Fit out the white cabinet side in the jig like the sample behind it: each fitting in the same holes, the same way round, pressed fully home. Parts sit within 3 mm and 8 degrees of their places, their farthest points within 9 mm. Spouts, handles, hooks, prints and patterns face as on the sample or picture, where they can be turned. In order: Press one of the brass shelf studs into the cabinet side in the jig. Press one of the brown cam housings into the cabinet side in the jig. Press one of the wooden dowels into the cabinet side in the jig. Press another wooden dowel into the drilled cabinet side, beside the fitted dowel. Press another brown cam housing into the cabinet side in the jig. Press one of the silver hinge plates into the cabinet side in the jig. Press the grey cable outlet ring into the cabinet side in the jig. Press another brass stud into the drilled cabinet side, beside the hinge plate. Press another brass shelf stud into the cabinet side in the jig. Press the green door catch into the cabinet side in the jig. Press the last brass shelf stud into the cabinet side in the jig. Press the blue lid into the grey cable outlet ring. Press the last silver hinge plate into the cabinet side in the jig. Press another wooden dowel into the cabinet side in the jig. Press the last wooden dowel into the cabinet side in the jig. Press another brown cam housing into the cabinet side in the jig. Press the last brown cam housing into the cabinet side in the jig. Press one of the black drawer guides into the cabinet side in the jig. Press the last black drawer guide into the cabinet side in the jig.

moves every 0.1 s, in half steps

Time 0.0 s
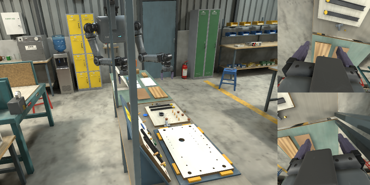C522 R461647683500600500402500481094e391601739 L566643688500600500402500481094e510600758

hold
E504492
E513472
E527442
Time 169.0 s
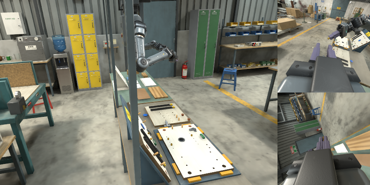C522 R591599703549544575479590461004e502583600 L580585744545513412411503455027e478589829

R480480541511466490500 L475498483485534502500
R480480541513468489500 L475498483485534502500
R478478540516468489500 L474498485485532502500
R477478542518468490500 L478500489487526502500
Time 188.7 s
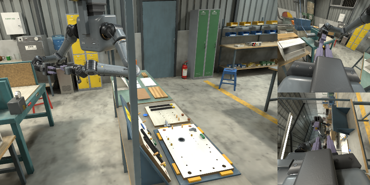C522 R340585584580500440487598484024e303581701 L363574567420500560560497580010e485586560

hold
L517502489497500500500
L538506476494502500500
L562510458492502500500
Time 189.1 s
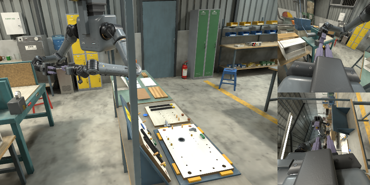C522 R340585584580500440487598484024e303581701 L367575565420502560560499580010e488583559

L578512446489502500500
L587514441486504500500
L590514441486504500500
L591514442484502498500
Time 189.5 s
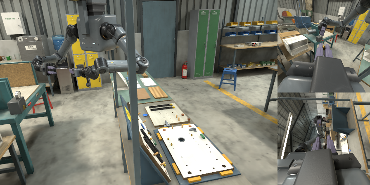C522 R340585584580500440487598484024e303581701 L385578552421508561562506578010e502571555

L592514444484502498500
L592516446484504498500
L594516448484504498500
L595516449483504497500
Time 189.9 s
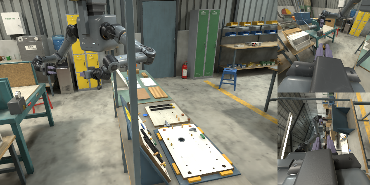C522 R340585584580500440487598484024e303581701 L406581540423517561563515576010e513555553

L595518449483504497500
L596520454485502495500
L598520455483502494500
L600520458480504494500
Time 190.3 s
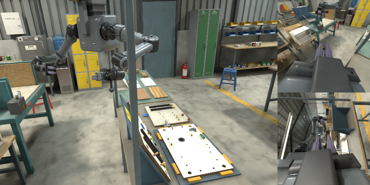C522 R340585585580500440487598484024e303581701 L427585529425527560565522572010e518536550

L600518458480504494500
L599520462482504492500
L602522465482504492500
L604522465480504491500
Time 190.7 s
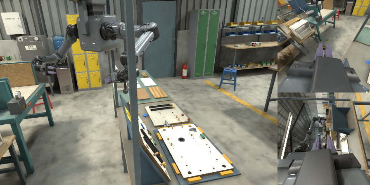C522 R340585584580500440487598484024e303581701 L450589520428539557568529567010e517518546

L604524468482504490500
L607524471481504488500
L607524474479504489500
L607524474479504489500
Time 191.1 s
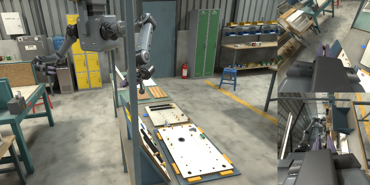C522 R340585584580500440487598484024e303581701 L473594513433553552573533560010e512506542

L608526478479504487500
L608526481481504485500
L610526482481504485500
L609524485479504484500
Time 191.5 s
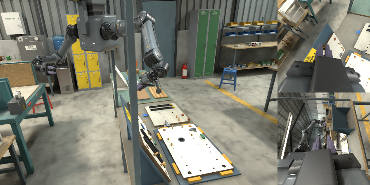C522 R340585584580500440487598484024e303581701 L497599509440566545578534553010e509504540

L611526487478504482500
L611526489478504482500
L611526492481504482500
L611526495479504481500
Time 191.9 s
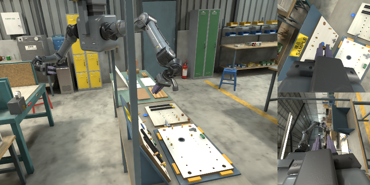C522 R340585584580500440487598484024e303581701 L521604506451580535584532544010e512507542

L610528498481506480500
L610528501481506480500
L612526502479506478500
L612526505478506477500
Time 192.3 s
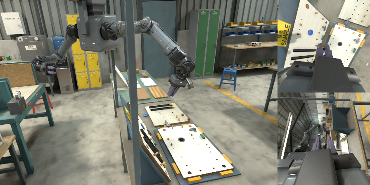C522 R340585584580500440487598484024e303581701 L546609506465591524590525536010e516512545

L612526508480504475500
L610528509482504475500
L610528512482506475500
L610526515483506473500
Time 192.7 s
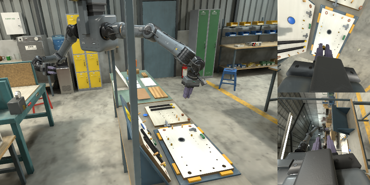C522 R340585584580500440487598484024e303581701 L570615508483598511595513529010e520523549

L606526516483506473500
L583522513487504480500
L556516507491502487500e505530514
L531508504495502491500
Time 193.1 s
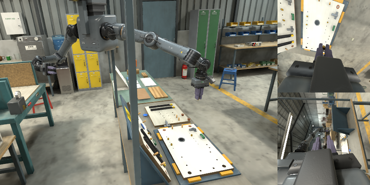C522 R340585584580501440487598484024e303581701 L589619511498600501597501525010e521534553

L511502500
hold
hold
hold
R500504500 L500504500
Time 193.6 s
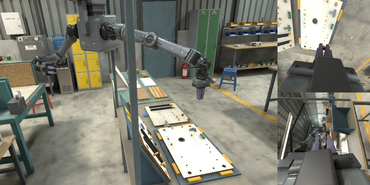C522 R340585584580500440487598484024e303581701 L590619511500600500597500525010e521534553

R500512500e500512500 L500512500e501512501
R500520500e500522500 L499522501e500522500
R500528500e500530500 L499528501e500530500
R500534500e500536500 L500534500e500536500
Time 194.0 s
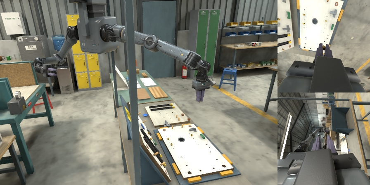C522 R340589584580500440487598484024e303586701 L590623511500600500597500525010e521538553

R500542500e500542500 L501542499e501542501
R500548500e500544500 L500548500e501544501
R500552500e500544500 L500552500e501546501
R500548500e500544500 L500550500e501546501
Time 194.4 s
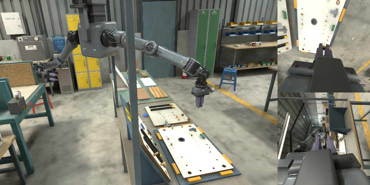C522 R340600584580500440487598484024e303595701 L590634511500600500597500525010e521548553

R500546500e500544500 L500546500e500546500
R500544500e500544500 L501542499e500544500
R500544500e500544500 L500544500e500544500
R500544500e500544500 L500544500e500544500
